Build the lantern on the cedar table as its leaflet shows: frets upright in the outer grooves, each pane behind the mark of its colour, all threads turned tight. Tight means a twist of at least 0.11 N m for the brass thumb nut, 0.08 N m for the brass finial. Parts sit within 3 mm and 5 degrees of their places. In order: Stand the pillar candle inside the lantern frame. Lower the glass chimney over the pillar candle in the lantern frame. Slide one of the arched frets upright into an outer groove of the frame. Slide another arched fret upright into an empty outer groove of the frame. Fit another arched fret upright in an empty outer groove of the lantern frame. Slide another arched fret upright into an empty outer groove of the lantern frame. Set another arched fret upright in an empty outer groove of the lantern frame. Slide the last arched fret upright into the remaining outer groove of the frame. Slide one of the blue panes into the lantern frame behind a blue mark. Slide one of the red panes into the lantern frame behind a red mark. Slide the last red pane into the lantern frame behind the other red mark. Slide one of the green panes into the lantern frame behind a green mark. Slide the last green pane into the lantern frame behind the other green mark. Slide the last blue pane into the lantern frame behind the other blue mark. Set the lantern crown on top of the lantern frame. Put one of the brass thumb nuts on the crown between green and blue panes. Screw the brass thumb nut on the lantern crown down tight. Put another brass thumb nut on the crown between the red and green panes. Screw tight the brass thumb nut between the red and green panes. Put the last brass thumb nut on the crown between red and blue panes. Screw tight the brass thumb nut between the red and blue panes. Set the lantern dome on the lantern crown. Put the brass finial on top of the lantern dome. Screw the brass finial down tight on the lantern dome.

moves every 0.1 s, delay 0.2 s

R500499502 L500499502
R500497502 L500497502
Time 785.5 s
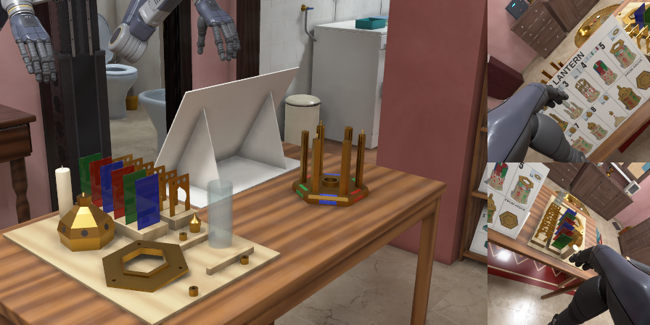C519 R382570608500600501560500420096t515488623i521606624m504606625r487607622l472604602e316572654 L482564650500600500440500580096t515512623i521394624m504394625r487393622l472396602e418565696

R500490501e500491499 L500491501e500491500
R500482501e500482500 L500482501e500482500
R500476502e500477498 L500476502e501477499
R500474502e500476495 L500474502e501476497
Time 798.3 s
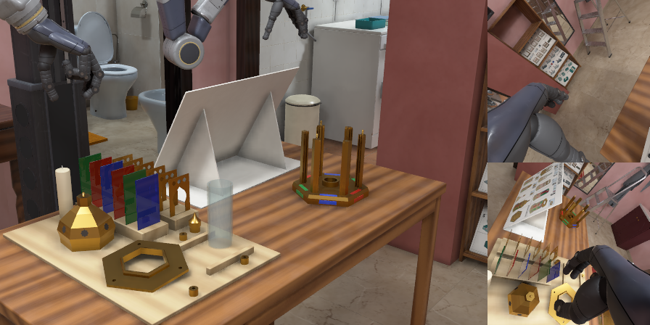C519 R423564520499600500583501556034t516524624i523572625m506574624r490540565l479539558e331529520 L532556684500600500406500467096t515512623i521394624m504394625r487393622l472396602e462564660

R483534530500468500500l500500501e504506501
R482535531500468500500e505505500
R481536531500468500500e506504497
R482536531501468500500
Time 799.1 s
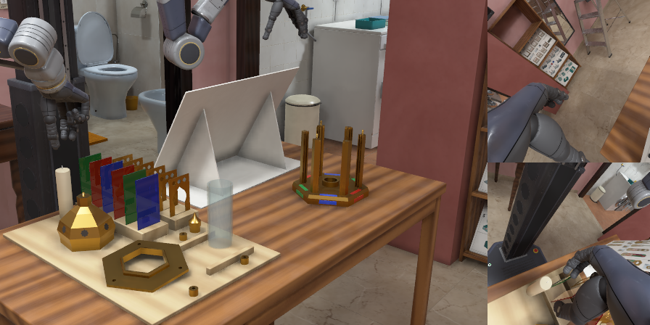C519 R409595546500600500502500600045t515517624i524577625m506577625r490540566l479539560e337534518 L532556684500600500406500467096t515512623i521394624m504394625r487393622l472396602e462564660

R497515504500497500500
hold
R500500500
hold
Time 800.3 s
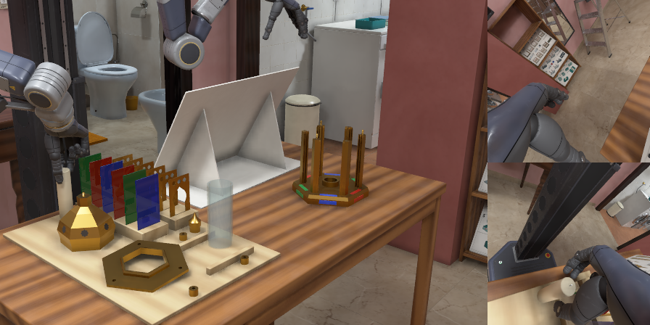C519 R408612548500600500494500600045t515517624i524577625m506577625r490540566l479539560e341538520 L532557684500600500406500467096t515512623i521394624m504394625r487393622l472396602e462564660

hold
hold
hold
hold
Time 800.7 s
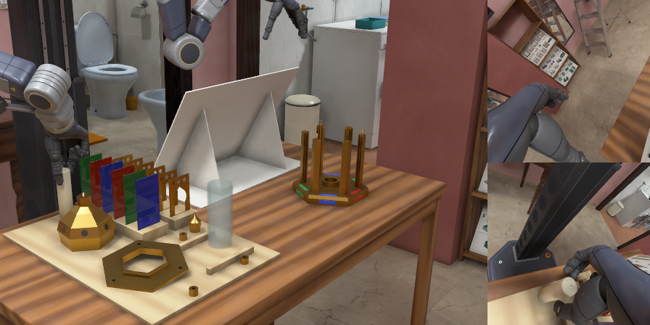C519 R408612548500600500494500600045t515517624i524577625m506577625r490540566l479539560e341538520 L532557684500600500406500467096t515512623i521394624m504394625r487393622l472396602e462564660

hold
Rt500506500i500495500m500495500
hold
Ri500495500
Rt500504500i500495500m500495500
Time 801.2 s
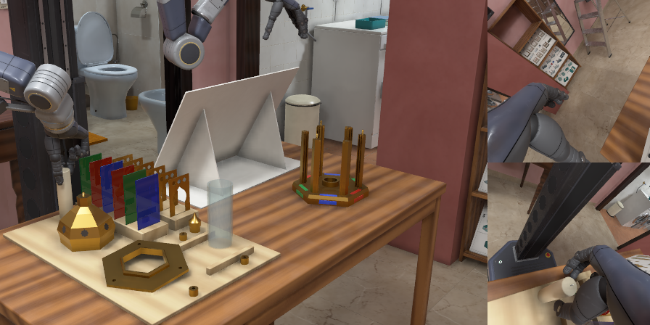C519 R408612548500600500494500600038t515521624i524574625m506574625r490540566l479539560e341538520 L532557684500600500406500467096t515512623i521394624m504394625r487393622l472396602e462564660

Rt500503500i500495500
Rt500503500i500495500m500495500
Rt500503500i500495500m500495500
Rt500504500i500495500m500495500
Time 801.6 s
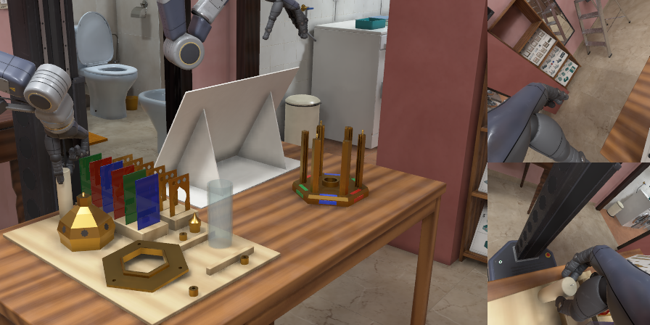C519 R408612548500600500494500600029t515525624i524568625m506569625r490540566l479539560e341538520 L532557684500600500406500467096t515512623i521394624m504394625r487393622l472396602e462564660

Rt500501500i500495500m500495500
Rt500503499i500499499m500499499
Rt500510498i499497499m500497499r500501498l500500498
Rt501517496i499494498m500495498r500500497
R499495501t501517495i499492498m500493497l501500497
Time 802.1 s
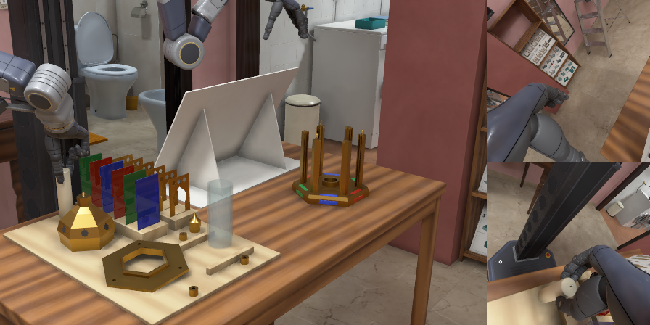C519 R408612548500600500494500600025t515525624i524565625m506565625r490540566l479539560e341538520 L532557684500600500406500467096t515512623i521394624m504394625r487393622l472396602e462564660

R499487501t502517496i499490498m500491497r500500497l501501497
R499474500r500500497
R499460500i498490497r500500497l501500498
R499449501501500500500t502517495r500500497l500500498
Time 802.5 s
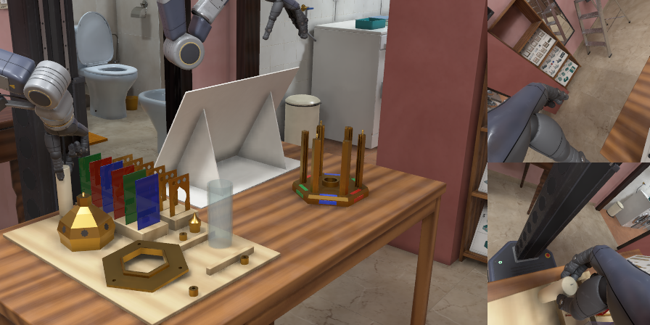C519 R408609548500600500494500600022t515527624i524565626m506565625r490540562l479539556e340537519 L532557684500600500406500467096t515512623i521394624m504394625r487393622l472396602e462564660

R499444501
R499443501r500501497l500500498
R500443501
R500443501l500501498
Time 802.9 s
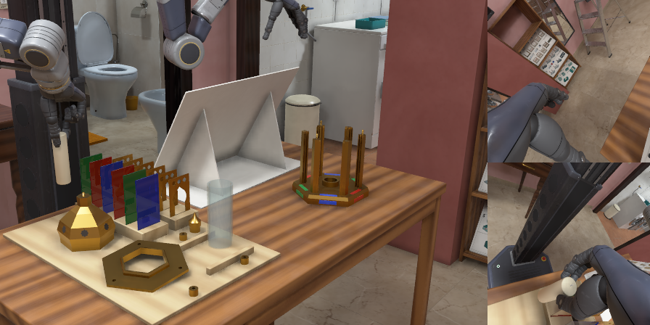C519 R408586548500600500494500600022t515527624i524564625m506565625r491540559l479540554e338530515 L532556684500600500406500467096t515512623i521394624m504394625r487393622l472396602e462564660

R499444501r499501499e506482484
R499453501
R499466501
R499479501r500501499l500501499
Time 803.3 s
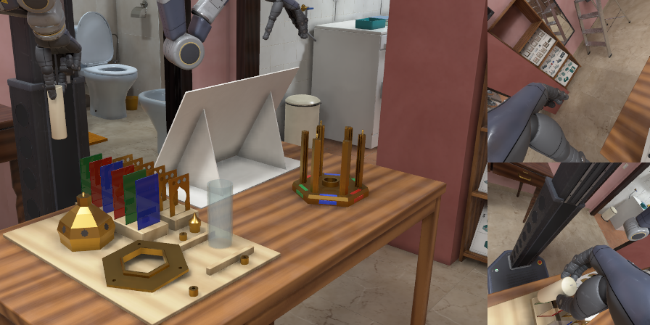C519 R408562548500600500493500600022t515527624i524564625m506565625r490541557l479541552e340523509 L532556684500600500406500467096t515512623i521394624m504394625r487393622l472396602e462564660

hold
hold
R500500501
hold
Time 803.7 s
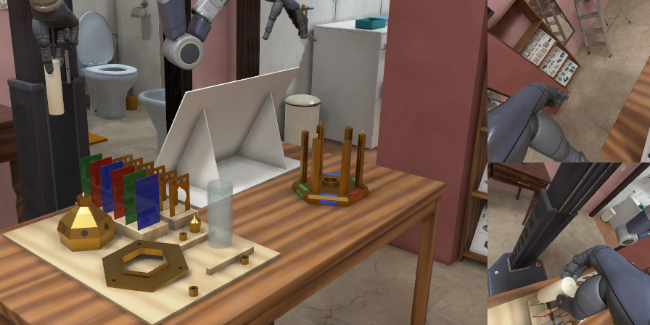C519 R408555548500600500493500600022t515527624i524564625m506565625r490542556l478542551e341522508 L532557684500600500406500467096t515512623i521394624m504394625r487393622l472396602e462564660

B500500503
B500500511
B499500522
B499500533
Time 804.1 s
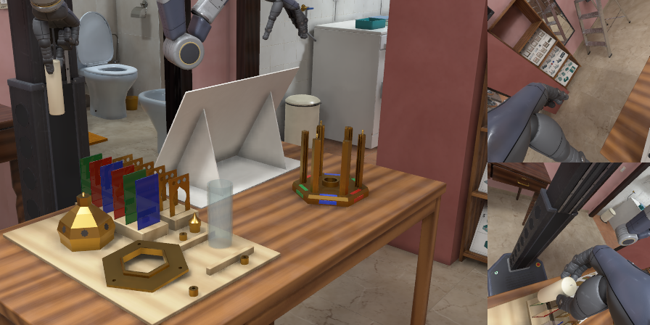C519 R408555548500600500493500600022t515527624i524564625m506565625r490542556l478542551e343522507 L532556685500600500406500466096t515512623i521394624m504394625r487393622l472396602e461564661

B499500544
B499500554
B499500562
B498500568
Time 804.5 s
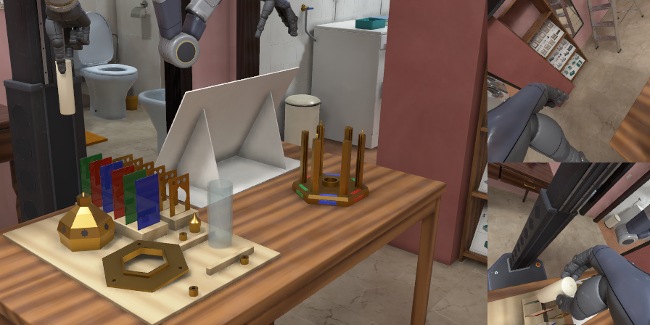C519 R416555550500600500482500598022t515527624i524564625m506565625r490542556l478542551e357522501 L523556699500600500410500456096t515512623i521394624m504394625r487393622l472396602e455564669

B498501573
B498501576
B498500578
B498500578
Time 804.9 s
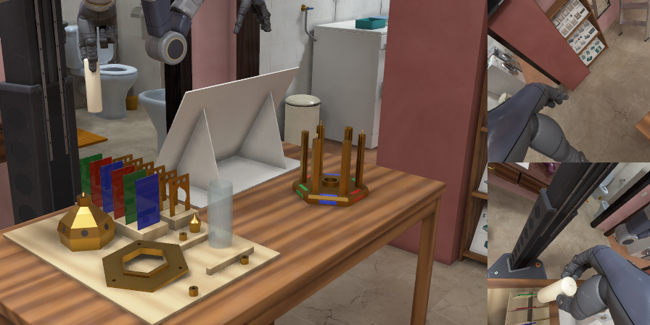C519 R429555556500600500462499592022t515527624i524564625m506565625r490542556l478542551e383522496 L503556725500600500421500438096t515512623i521394624m504394625r487393622l472396602e442564681

B499500575
B499500571
B498500565
B498500558
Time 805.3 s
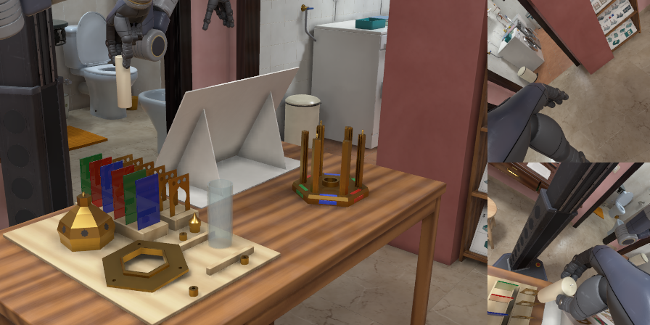C519 R443555566500600500441500581022t515527624i524564625m506565625r490542556l478542551e411522497 L475557747500600500438500422096t515512623i521394624m504394625r487393622l472396602e427564690

B499500549
B499500540
B499500529
B500500517
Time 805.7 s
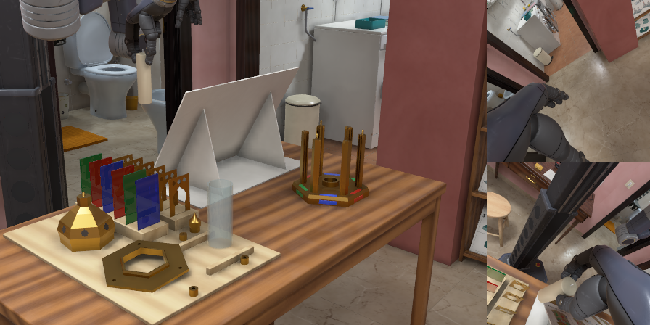C519 R450555574500600500429500570022t515527624i524564625m506565625r490542556l478542551e429522500 L452557759500600500452500412096t515512623i521394624m504394625r487393622l472396602e415564694

hold
hold
hold
hold
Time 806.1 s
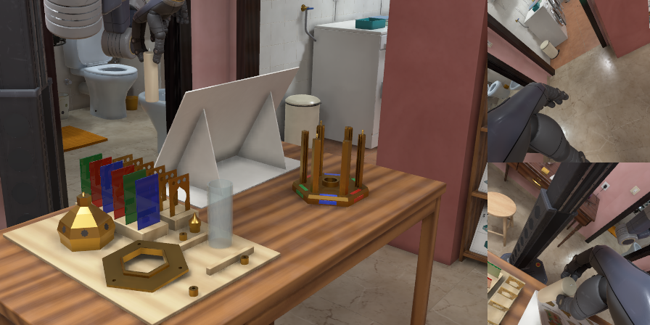C519 R452555577500600500426500567022t515527624i524564625m506565625r490542556l478542551e433522502 L446557761500600500456500410096t515512623i521394624m504394625r487393622l472396602e413564695

hold
hold
hold
R500486500e507489497
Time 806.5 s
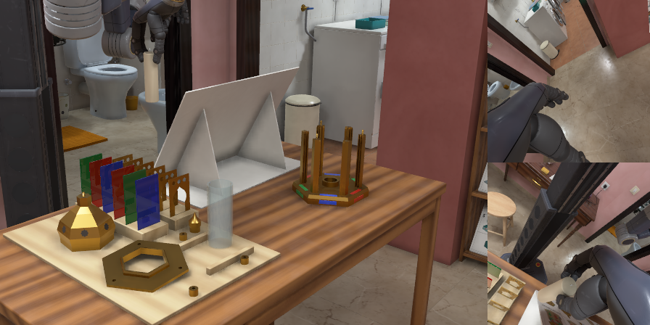C519 R452555577500600500426500567022t515527624i524564625m506565625r490542556l478542551e433522502 L446556761500600500455500410096t515512623i521394624m504394625r487393622l472396602e413564695

R503472500500502500500e512472492
R516465502500510500500e514468492
R531467504500519500500e515475497
R544481506500526500500e513486500
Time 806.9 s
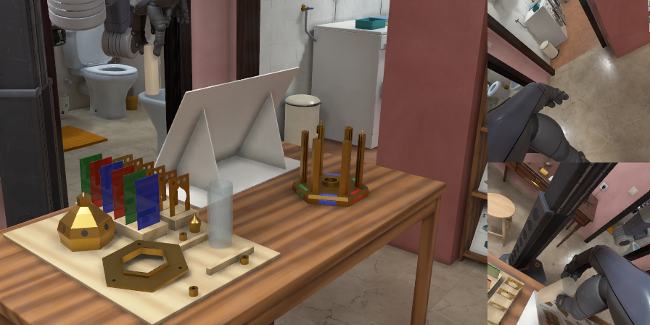C519 R454547577500600500428500569022t515527624i524565625m506565625r490542556l478542551e437513499 L446556761500600500455500410096t515512623i521394624m504394625r487393622l472396602e413564694

R551497506500530500500e509498502
R553507506500531500500e508508504
R553510506500531499500
R553510506500532499500
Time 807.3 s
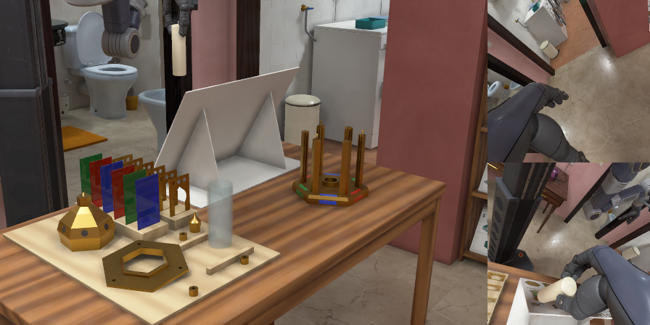C519 R474541579499600500460499592022t515527624i524565625m506565625r490542556l478542551e442510500 L447556761500600500455500410096t515512623i521394624m504394625r487393622l472396602e413564695

R552510507500532499500e512501505
R552511507500531499500e515498506
R553511506500532499500e517497507
R554511506500532499500e519499509
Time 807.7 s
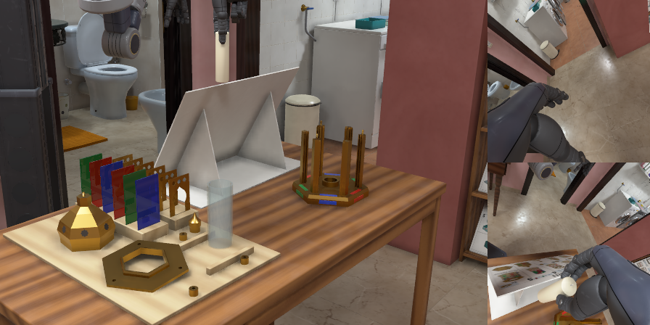C519 R497546582499600500506500600022t515527624i524565625m506565625r490542556l478542551e448511503 L446556761500600500455500410096t515512623i521394624m504394625r487393622l472396602e413564694

R553512506500531498500e522496511
R553512507500531498500
R553512506499532499500
R553512506499532499500
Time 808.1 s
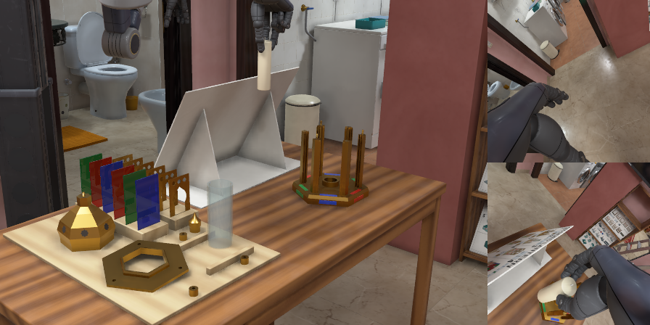C519 R520551585499600501550500587022t515527624i524565625m506565625r490542556l478542551e458509507 L446557761500600500455500410096t515512623i521394624m504394625r487393622l472396602e413564695

R553513507500532498500e530494523
R552515507500531498500
R548521506500529499500
R531538504500519499500
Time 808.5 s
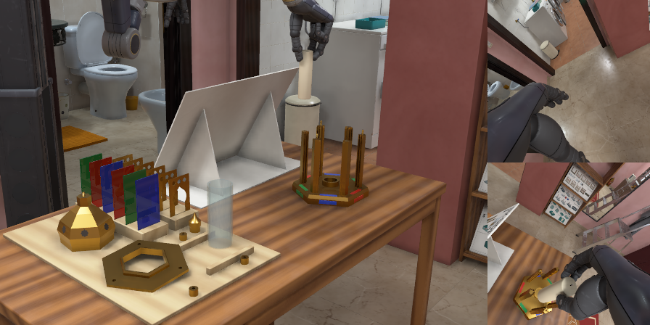C519 R544556588499600501584500554022t515527624i524565625m506565625r490542556l478542551e471507518 L446556761500600500455500410096t515512623i521394624m504394625r487393622l472396602e413564695

R513555501499509499500e505525517
R503563499e499528513
R499564499e497529513
R498560499e496528514
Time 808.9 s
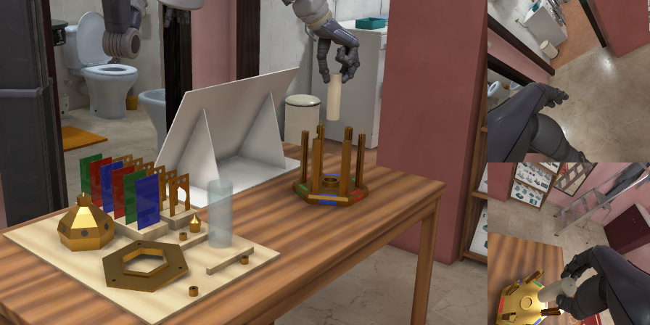C519 R556575590499600501594501533022t515527624i524565625m506565625r490542556l478542551e475517526 L447557761500600500455500410096t515512623i521394624m504394625r487393622l472396602e413564695

R498553499e496525514
R498541499e497518512
R498527500e498512509
R498513499500500499500e499506505
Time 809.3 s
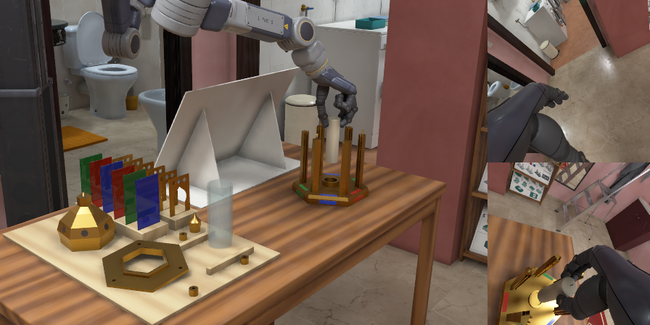C519 R556599590499600500594501533022t515527624i524565625m506565625r490542556l478542551e474527532 L446557761500600500455500410096t515512623i521394624m504394625r487393622l472396602e413564695

hold
hold
hold
R500499499
